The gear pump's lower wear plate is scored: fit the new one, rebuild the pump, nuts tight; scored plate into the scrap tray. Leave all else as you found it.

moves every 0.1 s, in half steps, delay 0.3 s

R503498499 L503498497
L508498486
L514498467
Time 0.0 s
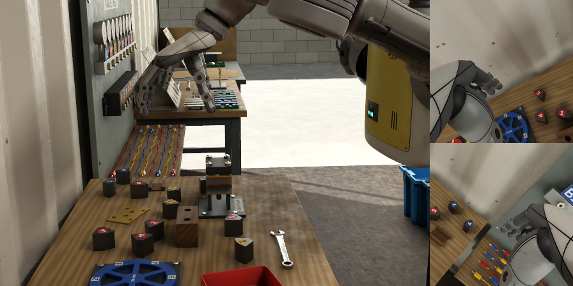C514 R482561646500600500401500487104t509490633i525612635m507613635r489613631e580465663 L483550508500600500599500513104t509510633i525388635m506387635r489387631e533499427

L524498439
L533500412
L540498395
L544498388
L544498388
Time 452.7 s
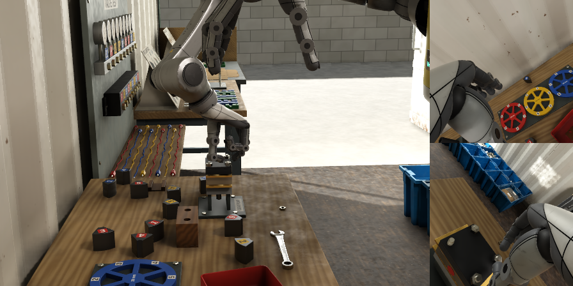C514 R508592562500600499581500559009t517533622i518569624m507547580r489543571e525487597 L515520429500600500600500500104t509510633i525388635m506387635r489387631e602472366

R502502501502448501500
hold
hold
hold
R503498503500502500500t500501500i500498500
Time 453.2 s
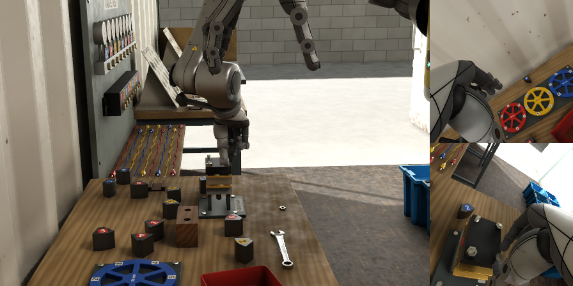C514 R508593562500600500531500595009t517533622i518569624m507547580r489543571e524481589 L515520429500600500600500500104t509510633i525388635m506387635r489387631e602473366

R503498503500506500500t501504500i501495500
R504498502500508500500
R502500501500508500500t501504500i501495500
R502500501500510500500t500504500i500495500
R503502503499516502500t501504500i500495500
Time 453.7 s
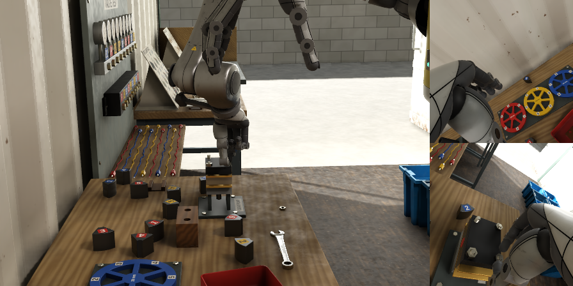C514 R508593563500600501534500594005t517535622i519566624m507547580r489543571e524481589 L515520429500600500600500500104t509510633i525388635m506387635r489387631e602473366

R503502503499542502500t501504501i499500500
R502502501498570499500t500501500i500499499
R502504501498594499500t500505498i501494497m500500499r500500499
R501504503498608499500t500504498m500500497r500501497
R501502503500616500500t500504499r500500497e512536559
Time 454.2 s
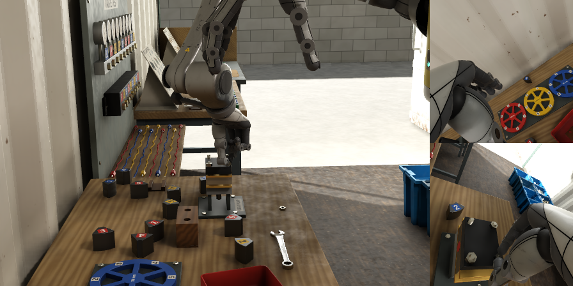C514 R508593562499600501555500584000t518539623i519563624m507547580r489543571e524483591 L515520429500600500600500500104t509510633i525388635m506387635r489387631e602473366

R500502504500618500500t500504499m500500497r500500497
R500502504497620501500i501495498m500500497r500500498
R500504504497620501500
R500504504497618501500e544506591
R500504504497618501500
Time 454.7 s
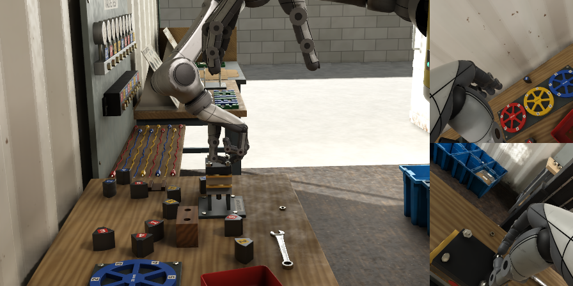C514 R508593562500600501599500489000t518539622i519562624m507547576r489544567e528492610 L515520429500600500600500500104t509510633i525388635m506387635r489387631e602473366

R500502504498618499500
R502502505498620499500
R502504505499620502500
R502504505499620502500
R502502505497618501500
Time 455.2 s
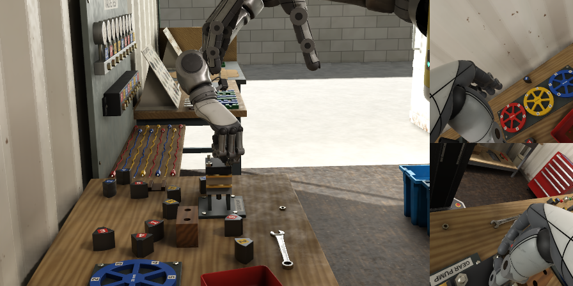C514 R507593562501600501549500413000t518538622i519562623m507547575r489544567e538492628 L515520429500600500600500500104t509510633i525388635m506387635r489387631e602473366

R503502503497618501500
R504502502499618502500e502472494
R502502501498620504500e495504496
R504502502499618502500t501507498i500497499e496552509
R507504505502618501500e483578499
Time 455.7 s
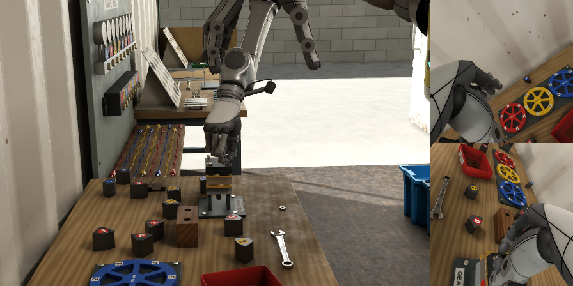C514 R507593563501600500446500416000t518538622i519561623m507547575r489544567e550485640 L515520429500600500600500500104t509510633i525388635m506387635r489387631e602473366

R507504505503618499500i500499500e457566464
R506504502503618499500t501507498i501497499r500501499e437548434
R504504500502618501500t501506498i501496499m500501499
R504502500502616501500e437538414 Le496502500
R504500500503604499500
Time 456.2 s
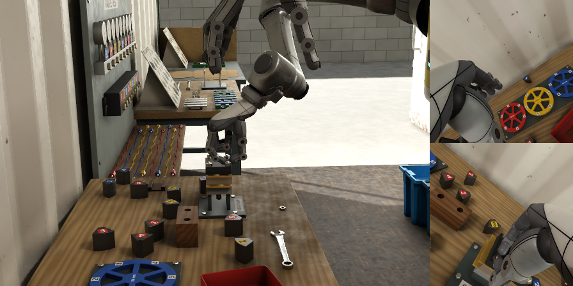C514 R507593563501600499400501506000t518538622i519561623m507547575r489544567e546494638 L515520429500600500600500501104t509510633i525388635m506387635r489387631e602473366

R503500499504586500500
R504500500504552500500
Rt501508497i500495498m500500499r500500499
R502500501500502500500
Rt501509497i501493497m500500498r500500498e495496496
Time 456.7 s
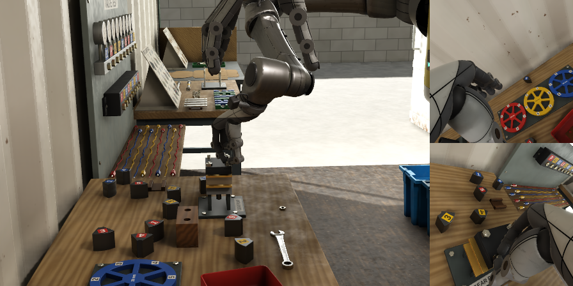C514 R508593563500600500445500583000t518538622i519561624m507548574r489545566e533503620 L515520429500600500600500500104t509510633i525388635m506387635r489387631e602473366

hold
Rt501510496i501491496m500500498r500501498
Rt501508497i501493497
R502500501500504500500t500503499i500498499m500500501r500500501
R502500501500506500500t500499500i500501500
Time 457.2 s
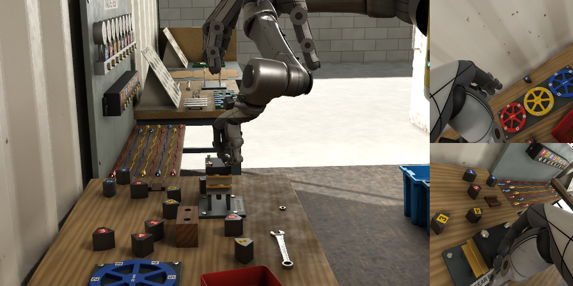C514 R508593563500600500446500584000t518539622i519561624m507548572r489545564e532503619 L515520429500600500600500500104t509510633i525388635m506387635r489387631e602473366

R502500501500502500500m500500501
R502500501500494500500t500498500i500501500
R502498501500490500500i500502500
R501494503500484500500t499496500i499504500
R501492503499460502500t499495500i499507500m500500502r500499502
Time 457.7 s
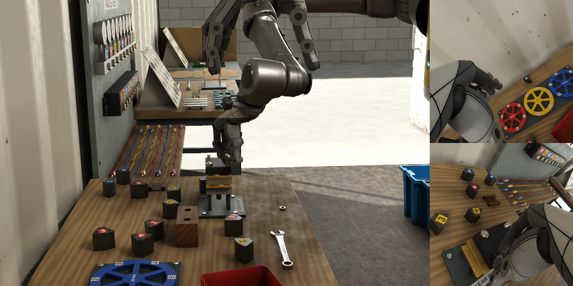C514 R508593563500600500447500585001t518538622i519562624m507548572r489545564e532503619 L515520429500600500600500500104t509510633i525388635m506387635r489387631e602473366

R503492503499432502500t499496500i499505500m500499505r500499504e525476543
R502494505498408499500m500500506r500499505e541470561
R500496504498392499500m500500505r500499504
R503498503497386501500r500499503e567472583
R503498503497384501500m500500502r500500502
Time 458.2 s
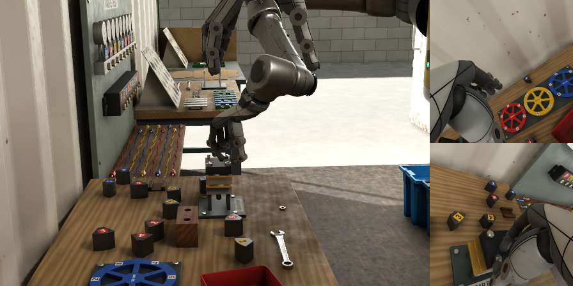C514 R508592563500600500419500559009t517533622i518569624m507547576r489544567e535500623 L515520429500600500600500500104t509510633i525388635m506387635r489387631e602473366

R501498503498384499500e563464562
R501498503497382501500
R501498503497384501500e527460518
R501498503498384499500
R500496500498384499500
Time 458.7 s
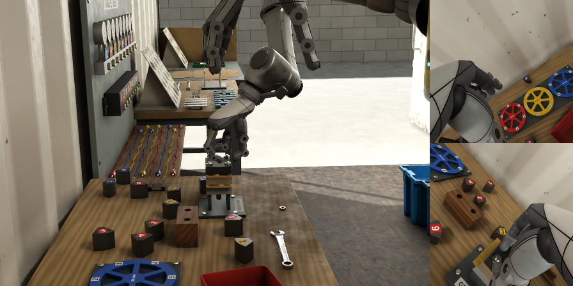C514 R507592563501600501408501462010t517532622i518569624m507547580r489544571e550492641 L515520429500600500600500500104t509510633i525388635m506387635r489387631e602473366

R500496500496384498500
R500496500499386497500e447492440
R501496498501386498500e446526444
R502498501501384498500e446544444
R503500503501384498500e444548437
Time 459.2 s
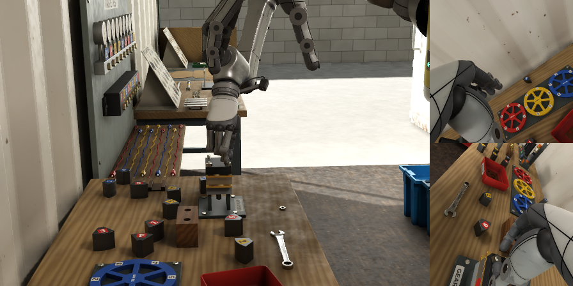C514 R507592563499600500488500401010t517532622i518569624m507547580r489544571e549482638 L515520429500600500600500500104t509510633i525388635m506387635r489387631e602473366

R504500502501384498500e446540429
R504500502503384499500
R503498499503386499500
R503496497503384499500
R503496499503384499500e461492403
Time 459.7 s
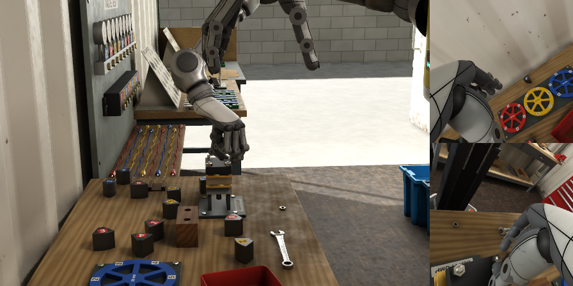C514 R507592563499600499580500439010t517532622i518569624m507547580r489544571e536490624 L515520429500600500600500500104t509510633i525388635m506387635r489387631e602473366

R503498499504384500500
R502500501504384502500
R504502502502386501500e484474426
R504504502503398499500
R504504502503416499500
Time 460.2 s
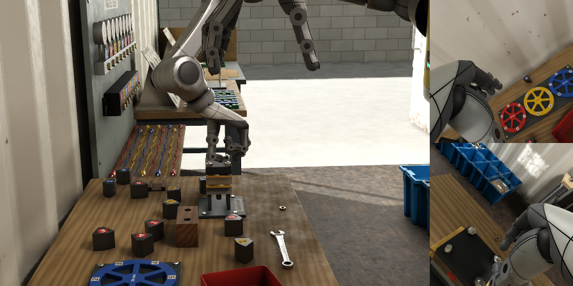C514 R508592562499600499588501548010t517532622i518569624m507547580r489544571e525487599 L515520429500600500600500500104t509510633i525388635m506387635r489387631e602473366

R504502502502450501500
R501500503
hold
R501500503500500500500
hold
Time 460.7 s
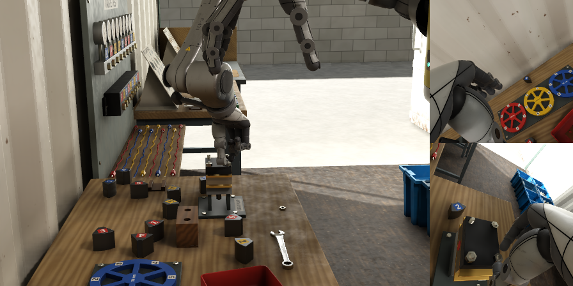C514 R508593562500600500545500589010t517532622i518569624m507547580r489544571e524482590 L515520429500600500600500500104t509510633i525388635m506387635r489387631e602473366

R504498500t500501500i500498500
R504496500500502500500t501505500i501495500
R504496500
R504498502500504500500t501505500i501495500
R503498503500504500500t501505500i501495500
R503498503500504500500t501505500i500495500
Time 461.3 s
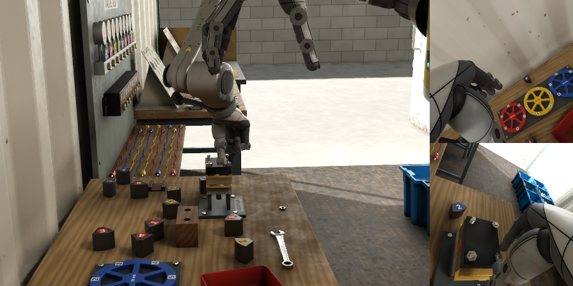C514 R508593562500600500546500589006t517535622i518566624m507547580r489544571e524482590 L515520429500600500600500500104t509510633i525388635m506387635r489387631e602473366

R502498501500504500500t501505500i500495500
R502500501500508500500t500503499i500496498
R504500502498514499500t501511495i502488493m500500498r500500497
R503502503498534499500t502519491i504480487m500500496
R501502503500556500500t502522490i505478486r500500497
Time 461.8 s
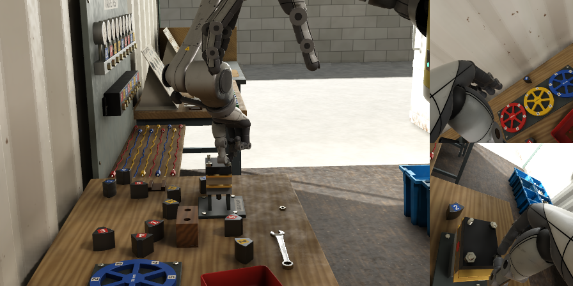C514 R508592562500600500549500587000t518540623i519562625m507547580r489544571e524482590 L515520429500600500600500500104t509510633i525388635m506387635r489387631e602473366

R501502503500580500500t503523489m500500497r500500497e502530531
R501504503499598502500t502523489m500500497r500500497
R501504503499612502500t503523489m500500497r500500497
R501504503500618500500t502523489m500500497r500500497
R503504503500620500500t502523489i505478486m500500497r500501497e528524582
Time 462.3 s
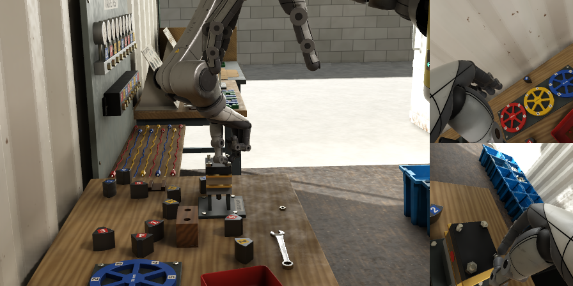C514 R508593562500600500584500554000t518540623i519562624m507547575r489544567e525488598 L515520429500600500600500500104t509510633i525388635m506387635r489387631e602473366

R503504503500622500500t502523489m500500497r500501497
R502504505499624502500t502523489m500500497
R502504505497622501500t502523489m500501497r500501498e554500593
R504504506498622499500t502523489
R505504504500622500500t502523489r499501499
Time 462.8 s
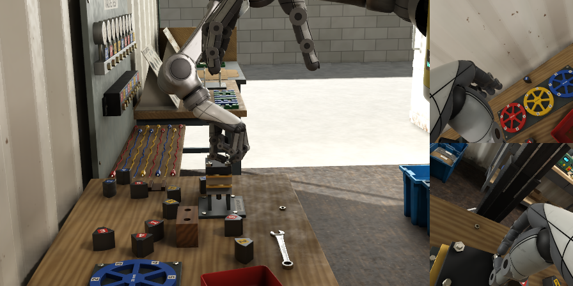C514 R507593562500600501593500462000t518539622i519561624m507547571r489545563e531492615 L515520429500600500600500500104t509510633i525388635m506387635r489387631e602473366

R505506504500624500500t502523489r499501499
R505506504498622499500t502524489
R506506502498622499500t502524489
R506506502498618499500t502523489
R506506501498598499500t502523489
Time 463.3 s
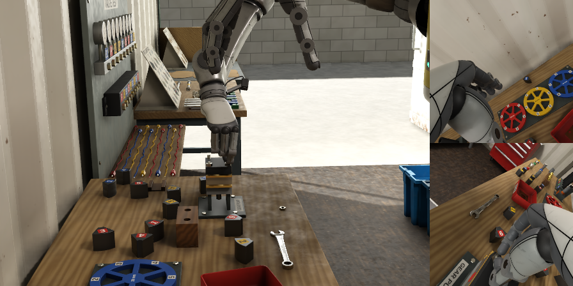C514 R507593562499600501508501400000t518539622i519561624m507548568r489546560e546488637 L515520429500600500600500500104t509510633i525388635m506387635r489387631e602473366

R506506501500574500500t502523489e493506495
R506506501500560500500t502523490
R506506501500558500500t502523490e494534504
R506506501500556500500t502523490e495548507
R506506501501556498500t502524489
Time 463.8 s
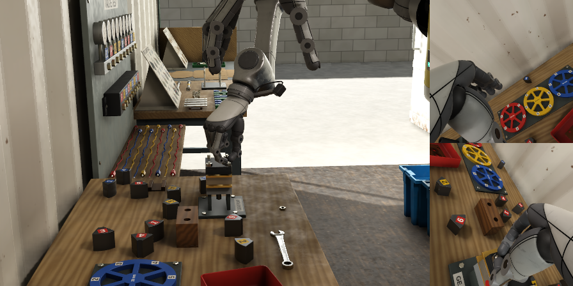C514 R507593563500600500425500434000t518539622i519561624m507548568r488546560e550483640 L515520429500600500600500500104t509510633i525388635m506387635r489387631e601473366

R506506501501558498500t502523489
R505506498500558500500t502523489
R505506498500558500500t502523489
R505506498500558500500t502524489
R505506498500558500500t502524489e462524456
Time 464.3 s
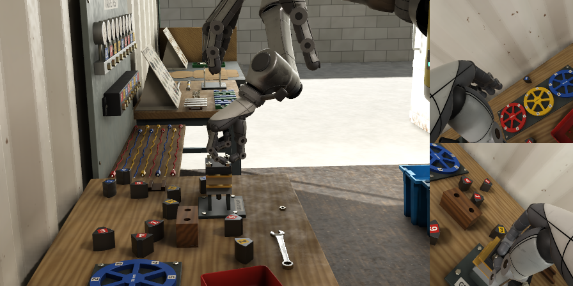C514 R507593563500600500402500480000t518539622i519561624m507548568r488546560e548491639 L515520429500600500600500501104t509510633i525388635m506387635r489387631e602473366

R505506498500558500500t502524489
R504506495501558498500t502524489
R504506495501554498500t502524489e466516453
R504504495502536501500t502524489
R502504494502514501500t502524488
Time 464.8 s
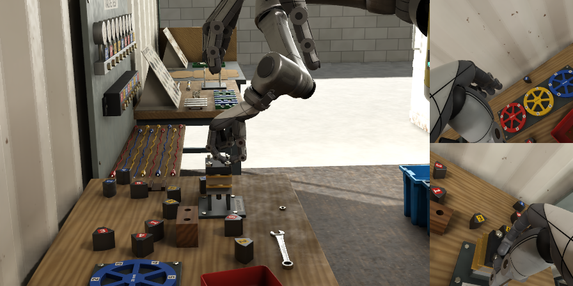C514 R508593564500600499407500537000t518539623i519561624m507548568r488546560e539497629 L515520429500600500600500500104t509510633i525388635m506387635r489387631e602473366

Rt502524489
Rt502524489i504479488
R502498501500500500500t502524489
Rt502524488
Rt502524488i504479487
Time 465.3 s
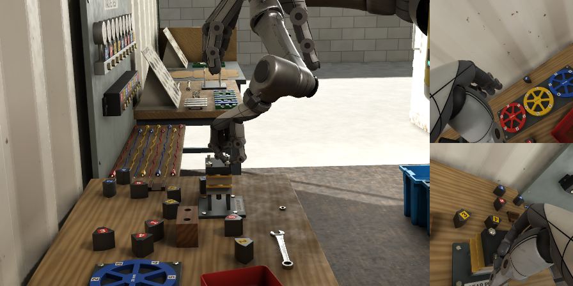C514 R508593564500600500417500555000t518539623i519561623m507548568r488546560e536498625 L515520429500600500600500500104t509510633i525388635m506387635r489387631e602472366

Rt502524488
R502498501500500500500t502524488
Rt502525487
Rt502525487
Rt502525487
Rt502523488i504481488
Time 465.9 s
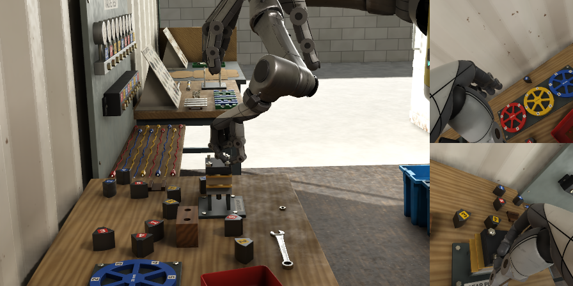C514 R508593564500600501417500556000t518539623i519560624m507548568r488546560e536498625 L515520429500600500600500500104t509510633i525388635m506387635r489387631e602472366

R502500501500498500500t501512495i502490495
R502504496498496499500t500499500i500500501
R502504496498494499500i500501500
R502504496500490500500
R501502498500488500500t500498500i500501500
R501498498500486500500t500498500i500502500
R503496499500490500500t499495500i499506500m500500501r500499501
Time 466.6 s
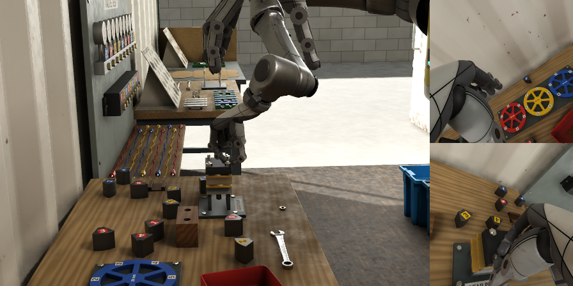C514 R508593563500600500415500552000t518538623i519561624m507548568r488546560e536498626 L515520429500600500600500500104t509510633i525388635m506387635r489387631e602472366

Rt499494500i499508500m500499506r500498505
R503498503t499496499i499506500m500498508r501499506
Ri500502500m499499508r501499506
Rt500500499i500499500m499500506r500499506
R506490502500496500500t500499500i500501500r500499505
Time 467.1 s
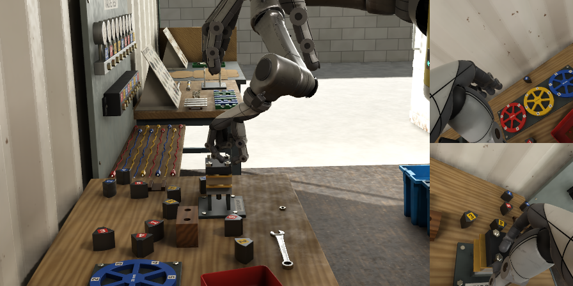C514 R508593563500600501411500546009t517533623i518569624m507547572r489545563e537498627 L515520429500600500600500500104t509510633i525388635m506387635r489387631e602472366

R512476503500488500500i500501500m500500502
R534476506498466499500e528476536
R563488512498434499500m500500501e554482567
R582498516498410499500i500499500e578486588
R588506518498400499500e591488591
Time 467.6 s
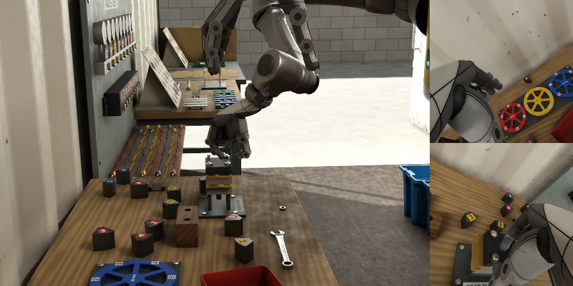C514 R509590563500600501409500540011t517531622i518571624m507547579r489544571e538496628 L515520429500600500600500500104t509510633i525388635m506387635r489387631e602472366

R578520516498396499500e590490580
R563534512498396499500e573494558
R546550509498396499500e547502533
R533564505498394499500e516512513
R519574506499398497500
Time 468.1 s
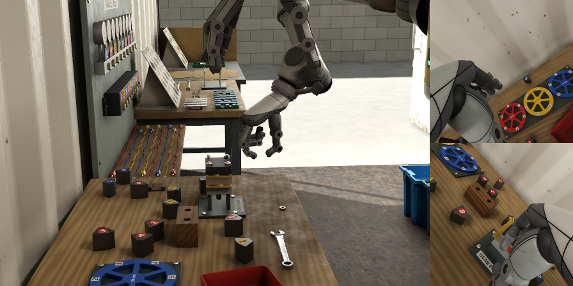C514 R530593566500600501413500452011t516531622i518570624m507547580r489544571e560492650 L516520429500600500600500500104t509510633i525388635m506387635r489387631e602472366

R511580505500404496500
R505570504499420497500
R504552502499442497500
R504530502498466499500
R503512499498486499500
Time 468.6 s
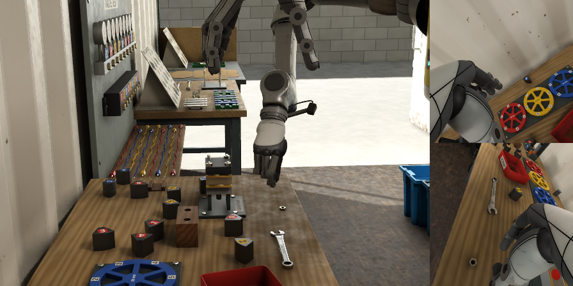C514 R534610567500600501475501403011t516531622i518570624m507547580r489544571e560497650 L515520429500600500600500500104t509510633i525388635m506387635r489387631e602472366

R502502501
R502498501500500500500
hold
R512506497
R533516490
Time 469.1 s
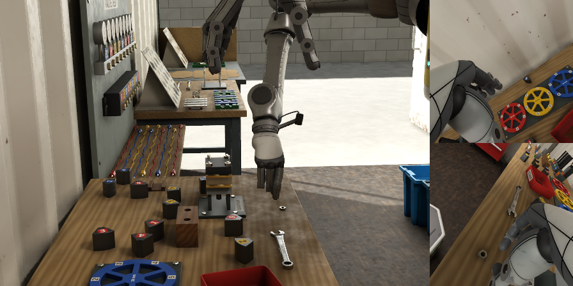C514 R535615567500600500496500400011t516531622i518570624m507547580r489544571e557504648 L515520429500600500600500500104t509510633i525388635m506387635r489387631e602472366

R537526490
R525534493
R510528498
hold
hold
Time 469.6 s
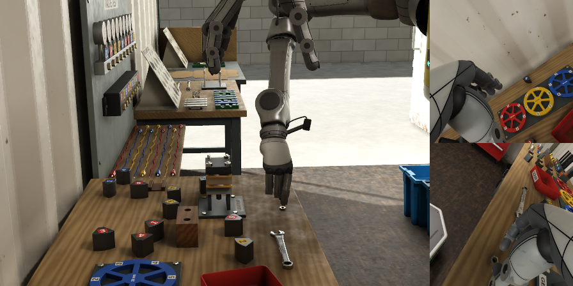C514 R540619566500600500496500400011t516531622i518570624m507547580r489544571e557507648 L515520429500600500600500500104t509510633i525388635m506387635r489387631e602472366

hold
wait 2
Rt500503500i500497500
Rt501505500i500495500
Rt501505500i500495500
Rt501506500i501494500
